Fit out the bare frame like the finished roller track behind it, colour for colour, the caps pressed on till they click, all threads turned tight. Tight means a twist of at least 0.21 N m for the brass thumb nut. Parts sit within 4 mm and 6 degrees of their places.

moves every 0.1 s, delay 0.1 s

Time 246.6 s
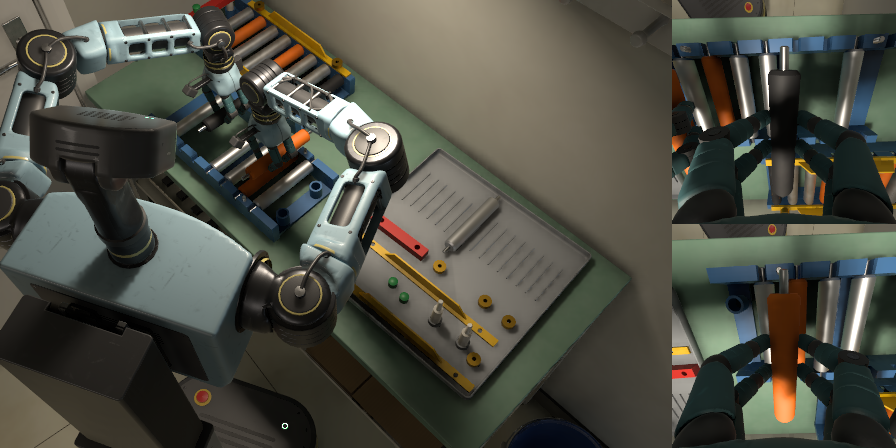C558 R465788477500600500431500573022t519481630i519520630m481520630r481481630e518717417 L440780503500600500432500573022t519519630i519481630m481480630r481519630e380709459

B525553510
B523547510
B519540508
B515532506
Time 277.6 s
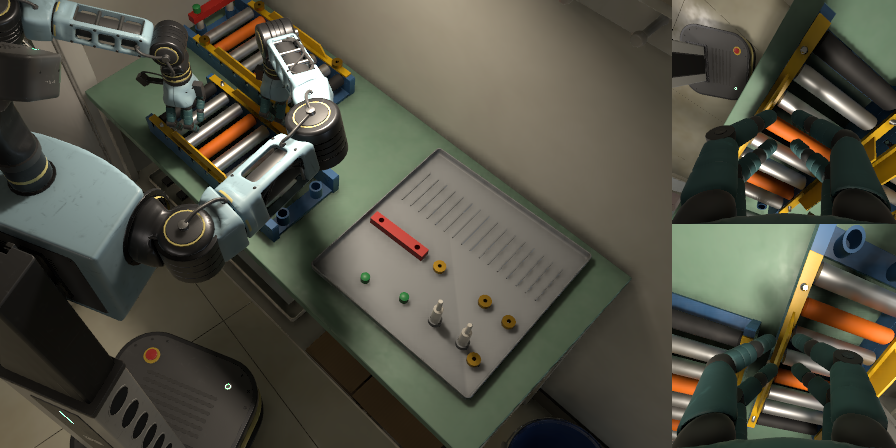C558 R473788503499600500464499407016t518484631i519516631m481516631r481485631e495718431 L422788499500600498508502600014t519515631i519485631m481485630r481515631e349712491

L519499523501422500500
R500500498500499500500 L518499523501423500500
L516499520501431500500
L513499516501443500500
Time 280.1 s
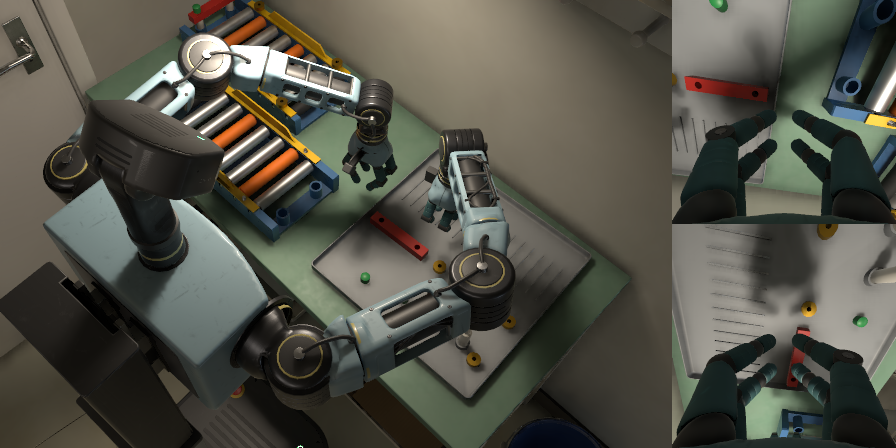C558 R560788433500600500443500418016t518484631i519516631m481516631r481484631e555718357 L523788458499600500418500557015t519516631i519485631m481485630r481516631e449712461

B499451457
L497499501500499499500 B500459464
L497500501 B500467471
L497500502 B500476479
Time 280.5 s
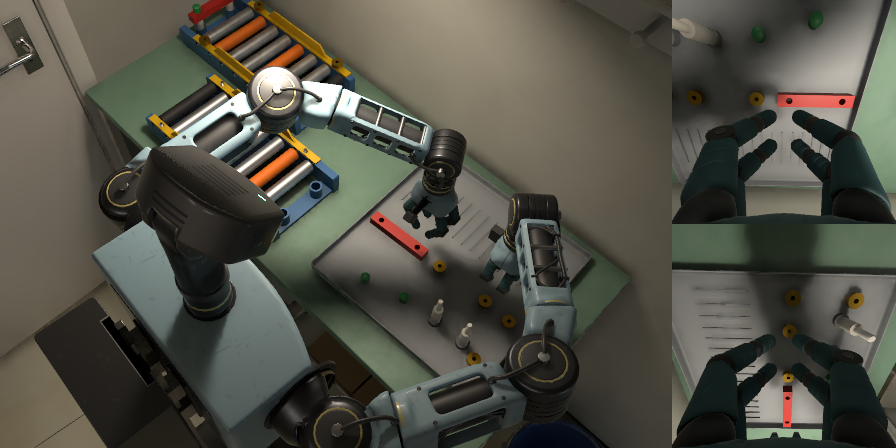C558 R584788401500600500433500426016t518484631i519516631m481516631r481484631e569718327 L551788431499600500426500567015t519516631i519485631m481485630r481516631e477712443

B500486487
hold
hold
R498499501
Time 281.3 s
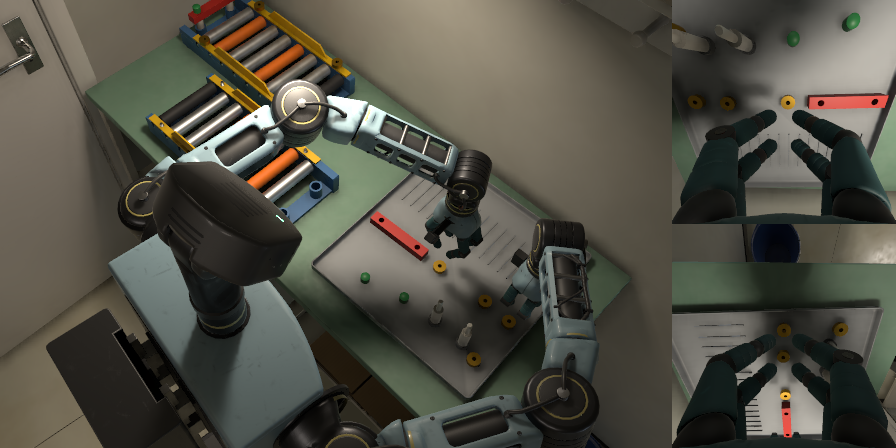C558 R590788391500600500430500429016t518484631i519516631m481516631r481484631e573718317 L558788422500600500428500570015t519516631i519485631m481485630r481516631e486712437

hold
R497508501 L497508501
R497517502 L496518502
R496531502 L495531502
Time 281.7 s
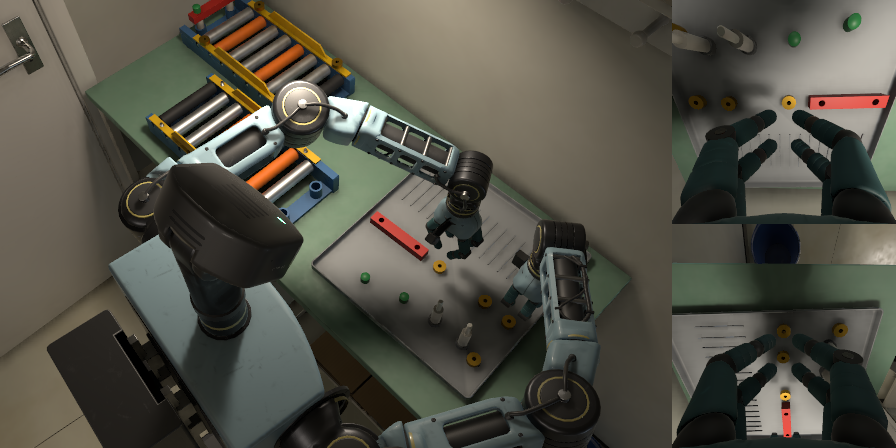C558 R590788391500600500430500429016t518484631i519516631m481516631r481484631e573719317 L558788422500600500428500570015t519516631i519485631m481485630r481516631e486712437

R496540504 L494540504
R495549504 L493549504
R495552503 L494551503
R496545501e494520512 L495545502
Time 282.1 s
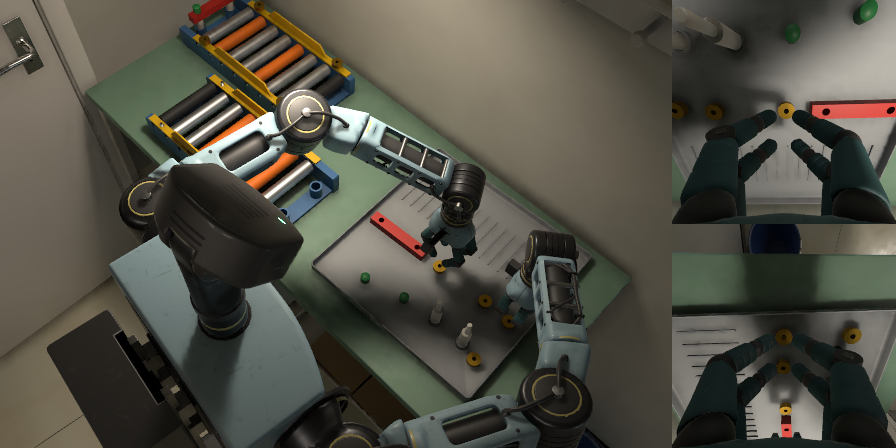C558 R590800392500600500430500429016t518484631i519516631m481516631r481484631e572724320 L557800423500600500428500570015t519516631i519485631m481485630r481516631e486718437

R497535500t500504500i500495500m500496500r500505500e495516512 L497535500t500496500i500505500m500504500r500495500
R498521500 L498521500
R498511500t500504500i500495500m500496500 L498511500t500496500i500505500m500504501
Rt500504500i500495500m500496500r500505500 Lt500496500i500505500m500504500r500495500
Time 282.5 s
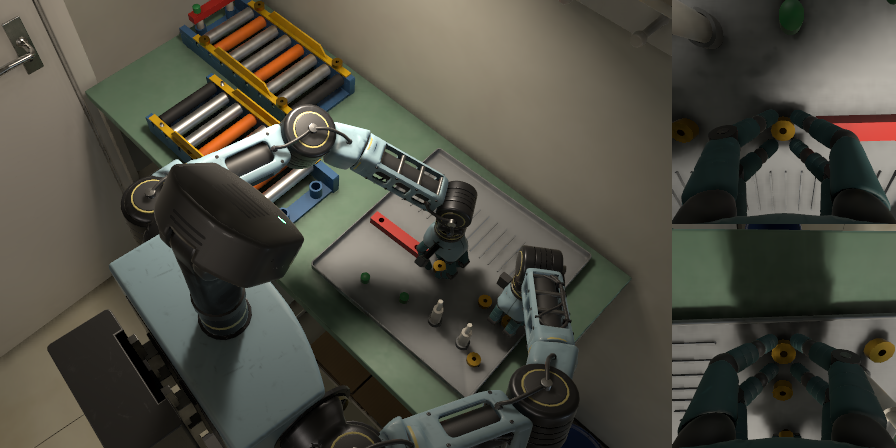C558 R589813392500600500430500429010t518487631i519513631m481514631r481487631e570730323 L556813423500600500428500570010t519513631i519487631m481487631r481513631e487726436

Rt500504500i500495500m500496500r500505500 Lt500496500i500505500m500504500r500495500
Rt500504500i500495500m500496500 Lt500496500i500505500m500505500r500495500
Rt500504500i500495500m500496500r500505500 Lt500496500i500505500m500504500r500495500
Rt500504500m500496500 Lt500495500m500505500
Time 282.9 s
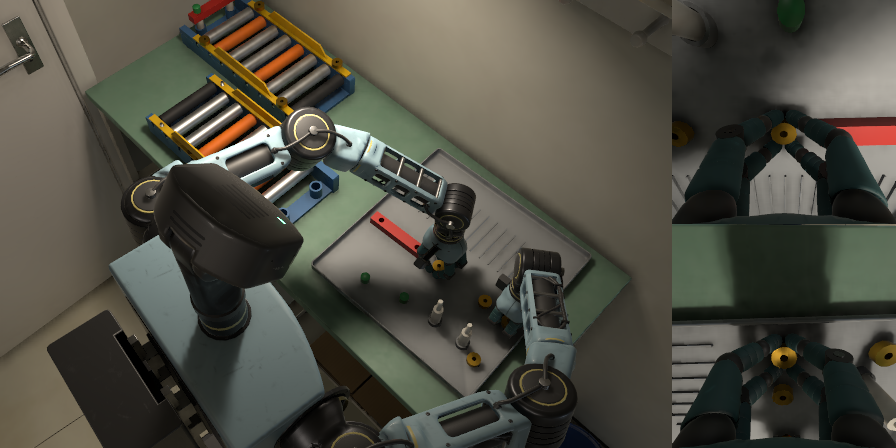C558 R589814393500600500430500429001t518491631i519508631m481510631r481492631e570731323 L556814424500600500428500570000t519509631i519492631m481491631r481508631e487726435

Rt500504500m500496500 Lt500497499i500505498m500505498r500495498
Rt500503498i500494497m500495498r500505497 Lt500493497i500513494m500511495r500488495
Rt500507496i500486494m500489495r500512494 Lt500489494i500519490m500517491r500482490
R499495499t500511494i500481490m500483491r500518491 L499492499r500482491
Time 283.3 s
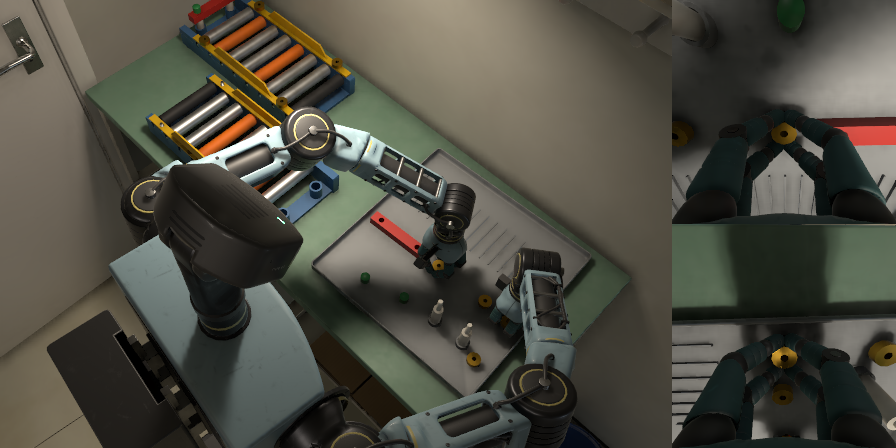C558 R589814393500600500430500429000t518494631i519507632m481508631r481493632e570731323 L556814424500600500428500570000t519507631i519494632m481493631r481506631e487726435

R499487499i500481491 L499479499
R499471499i500485492m500486493 L496461504500499500500
R498453500 L492445513500496500500
R489439502500496500500 L483441530500491500500
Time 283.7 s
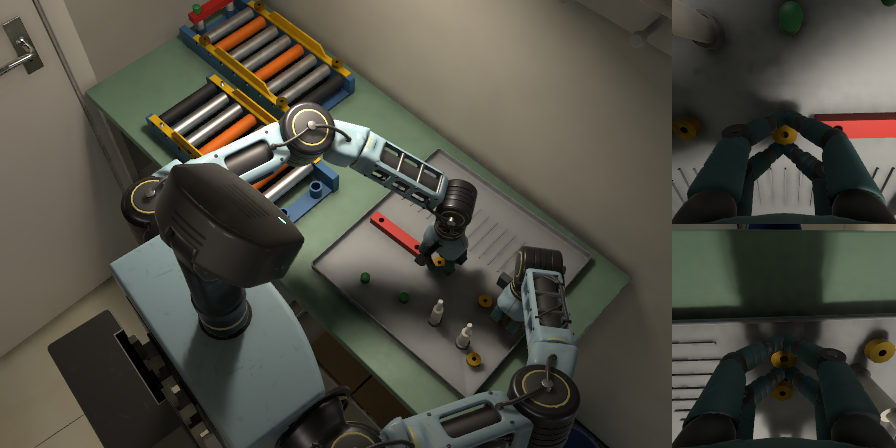C558 R589811392500600500430500429000t519496629i519502630m481504630r481498629e571729322 L556809424500600500428500570000t519504630i519498630m481497630r481502630e486723437

R475431505500489500500 L472450551500484500500
R452434511499478500500e500468499 L461462571500478500500
R428442516499466500500e497471508 L454473585500473500500
R409458521499457500500e492475521 L451478592500471500500
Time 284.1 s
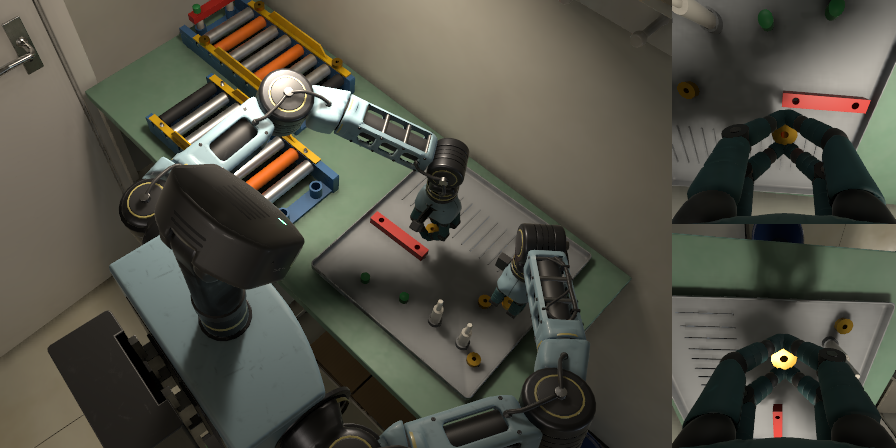C558 R583791394500600501437501422000t519496629i519502630m481504630r481498630e572720319 L550793437501600500419500559000t519504630i519498630m481497630r481502630e477713446

R398475522499452500500 L449481594500470501500
R394490522499451500500 L449482593500470501500
R394500521499451501500 L449482593500470501500
R403509519499455501500e476505547 L452484588500471501500
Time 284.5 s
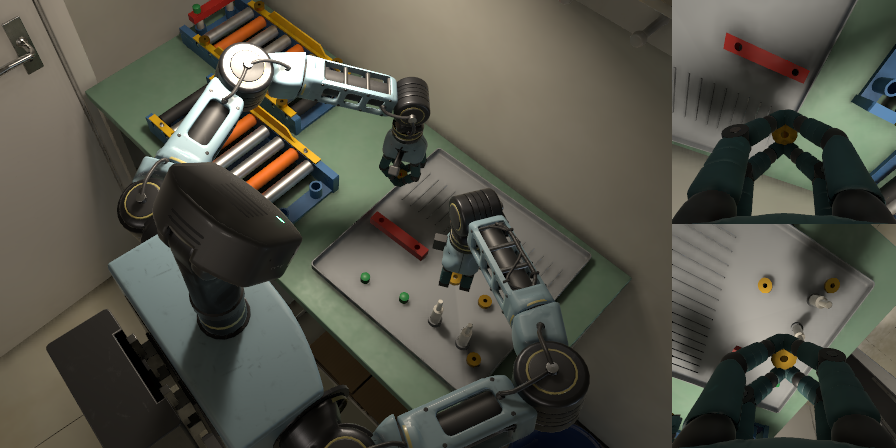C558 R554781401501600500480500402000t519496629i519502630m481504630r481498630e569714327 L534786466501600500405501530000t519504630i519498630m481497630r481503630e460710456

R420518515500462501500 L456485580500474500500
R443523510500473501500 L466488562501480500500
R467525505 L477491540501487500500
R485520501 L488495520501492501500
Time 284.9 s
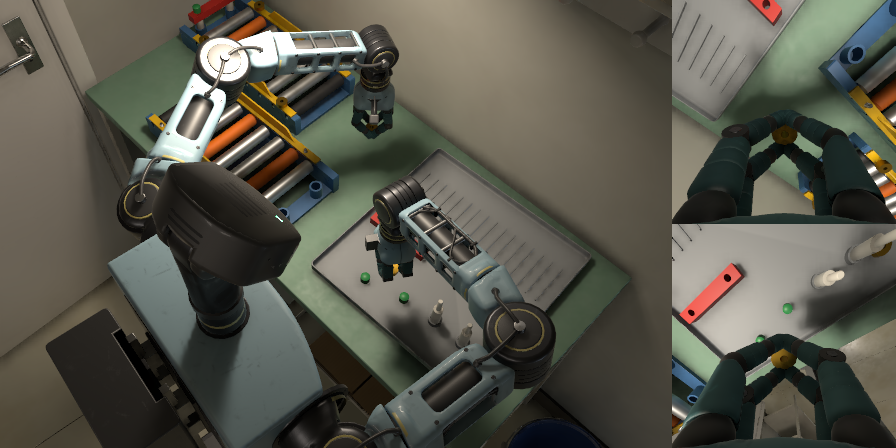C558 R527785406502600499524499403000t519496629i519502630m481504630r481498630e562716340 L520782492501600499400501502000t519504630i519498630m481497630r481503630e452711459

R495512499501497501500 L495497508
hold
L499499499501500500500
hold
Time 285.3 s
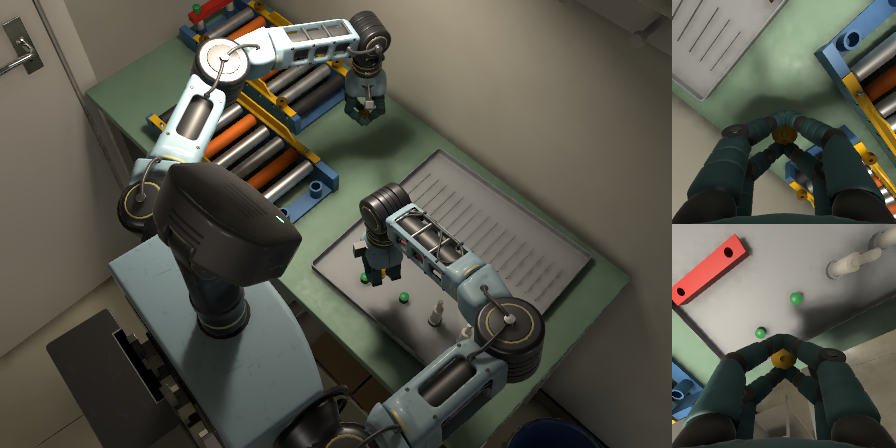C558 R523790407501600500530499404000t519496629i519502630m481504630r481498630e561719342 L517781498500600499400500495000t519504630i519498630m481497630r481503630e452712459

L499499498
hold
hold
hold
R501500498 L500499498
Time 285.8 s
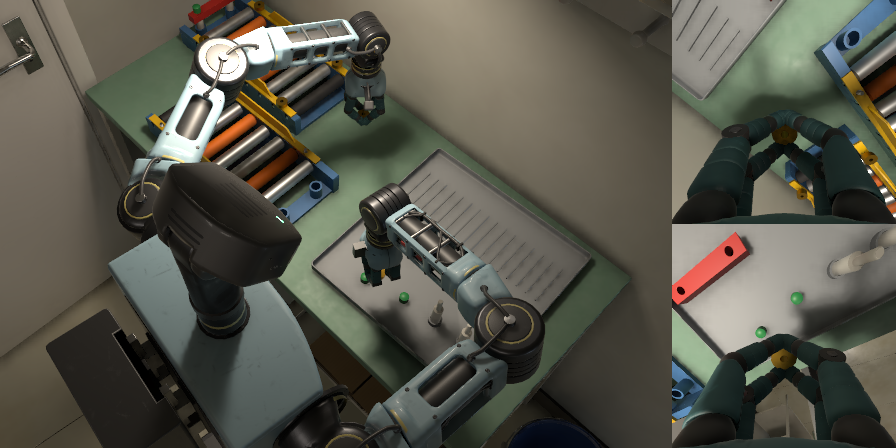C558 R523790407500600500530500405000t519496629i519502630m481504630r481498630e561719342 L517781498500600500400500495000t519504630i519498630m481497630r481503630e451712459

L501499497
hold
hold
R500499498
hold
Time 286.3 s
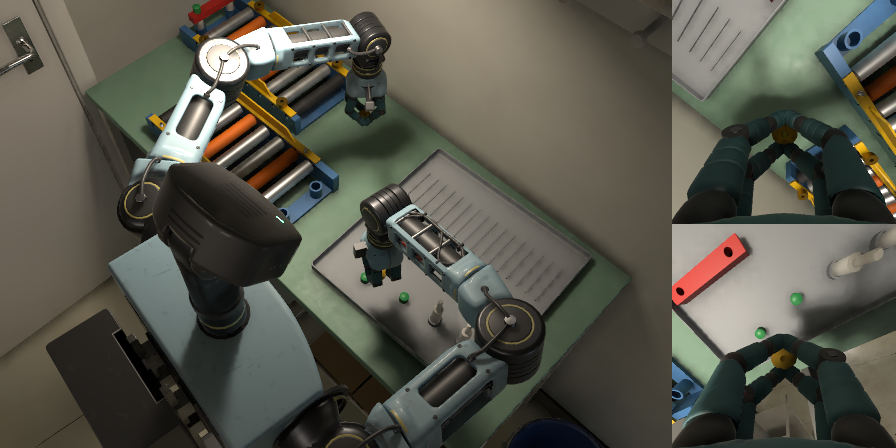C558 R523790407500600500530500405000t519496629i519502630m481504630r481498630e561719342 L517781498500600500400500495000t520504630i519498630m481497630r481503630e452712459

hold
B500501500
B498507501
B495517503
B492527505
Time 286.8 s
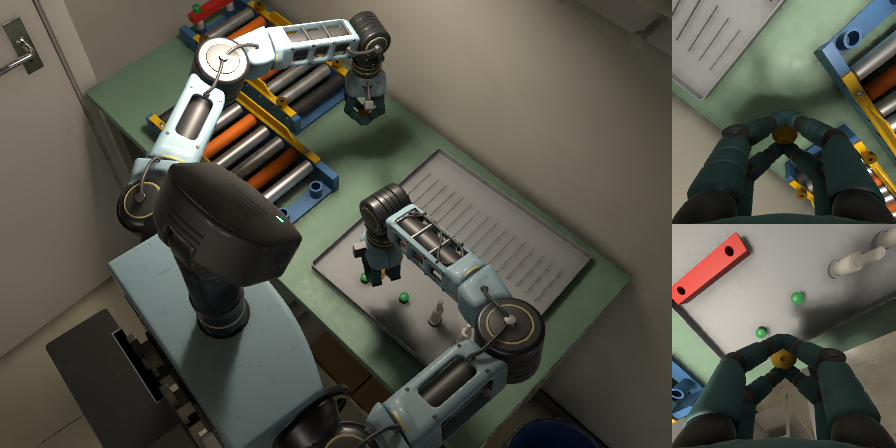C558 R522790408500600500530500405000t519496629i519502630m481504630r481498630e560719343 L516781498500600500400500495000t520504630i519498630m481497630r481503630e451712460

B489536508
B486544509
B484550510
B483555511
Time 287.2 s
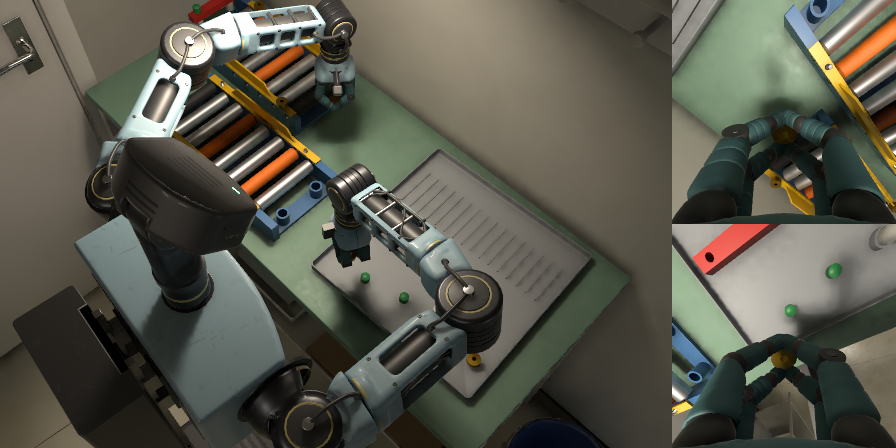C558 R506790419500600500532500405000t519496629i519502630m481504630r481498630e548719353 L498781510500600500400500493000t520504630i519498630m481497630r481503630e436712468

B482558512
B481560512
B481560512
B482559512
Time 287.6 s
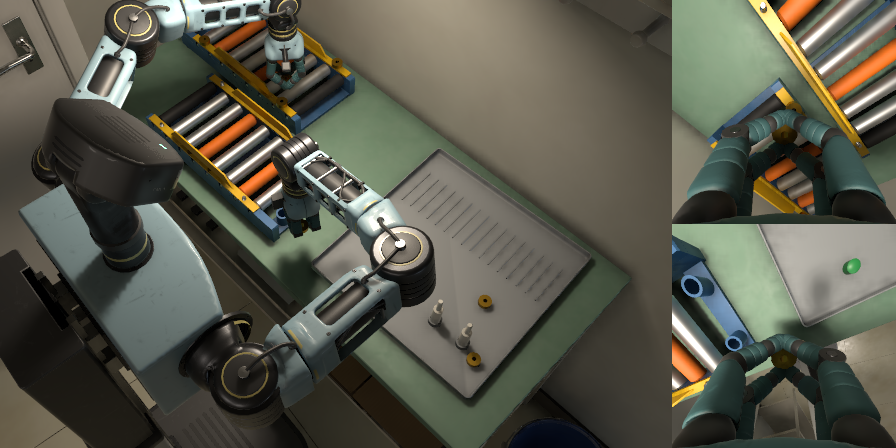C558 R482790435500600500535500406000t519496629i519502630m481504630r481498630e526719371 L470781526500600500401500489000t520504630i519498630m481497630r481503630e411712481

B483555511
B485549510
B487543509
B490535507
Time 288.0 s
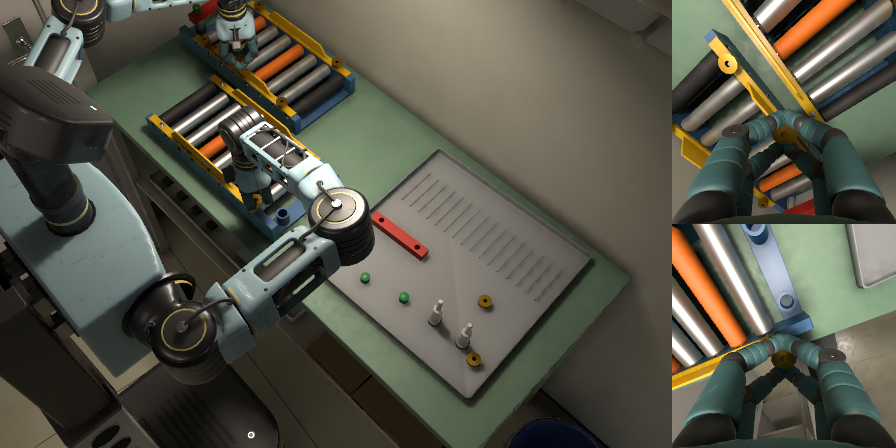C558 R459790450501600500538499408000t519496629i519502630m481504630r481498630e505719387 L444781540501600500401501486000t520504630i519498630m481497630r481503630e386712494

L501498497 B492526505
B495517503
hold
hold
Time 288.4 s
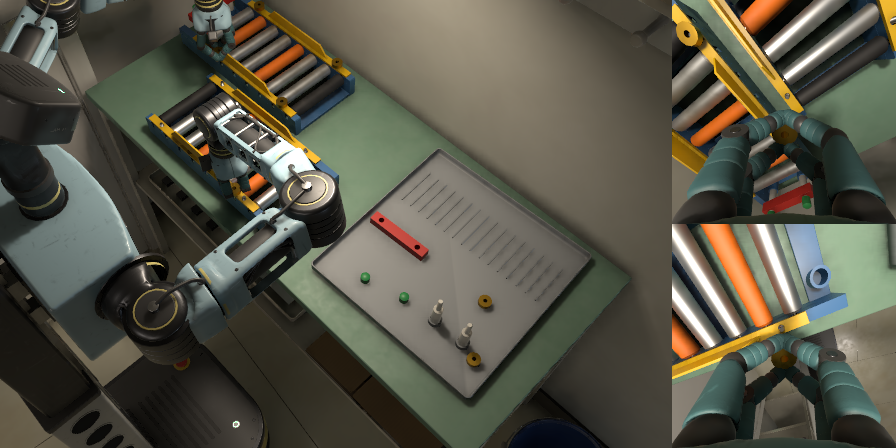C558 R449790456501600500540500408000t519496629i519502630m481504630r481498630e494719394 L433781545501600500401501485000t520504630i519498630m481497630r481503630e373712500

hold
hold
hold
hold
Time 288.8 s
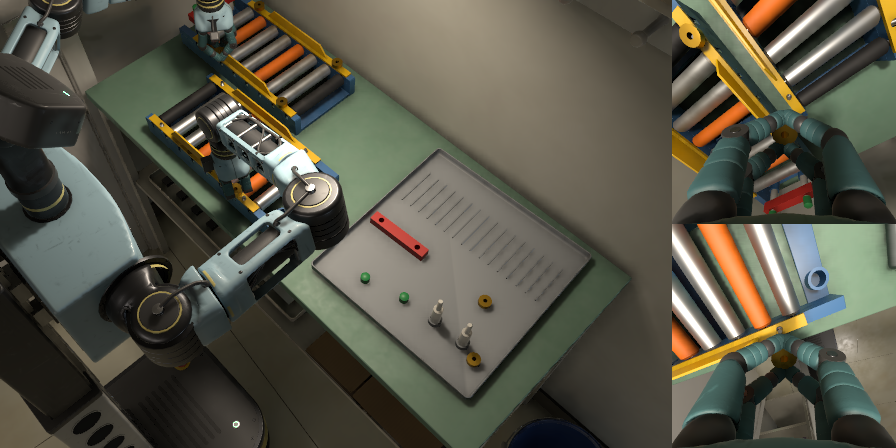C558 R450790455500600500539500408000t519496629i519502630m481504630r481498630e494719395 L434781545500600500401500485000t520504630i519498630m481497630r481503630e373712500

R501502500 L498506496
R504505501 L499514493
R507509503 L499525489
R508511505 L497533488
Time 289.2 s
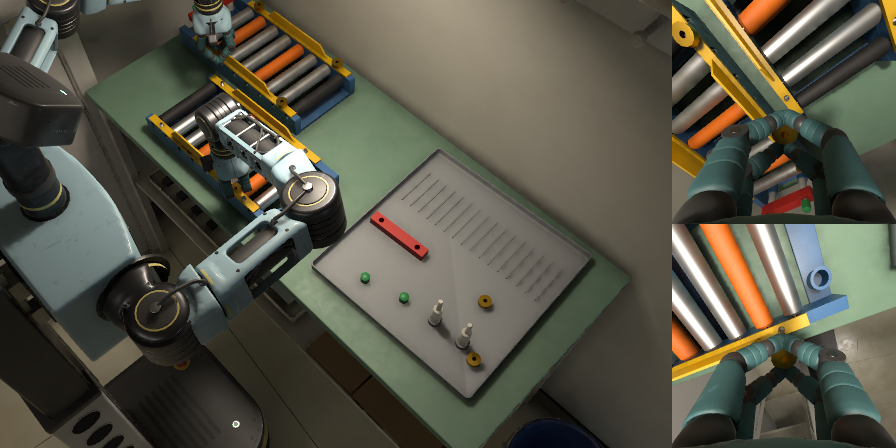C558 R450791456500600500539500408000t519496629i519502630m481504630r481498630e493719395 L434783544500600500401500485000t520504630i519498630m481497630r481503630e372712500

R507513505500499500500 L497535488
R505514503 L496533490
R503513501 L498525493
R502512500 L498518495
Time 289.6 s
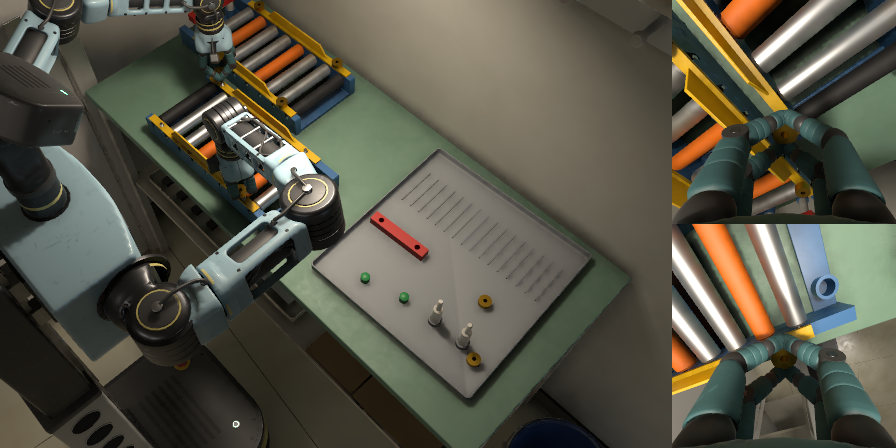C558 R452796458500600499540499408000t519496629i519502630m481504630r481498630e493722396 L433794541500600500401500485000t520504630i519498630m481497630r481503630e371716501

R501509499 L500511497
R500506499 L499507498
L500503498
hold
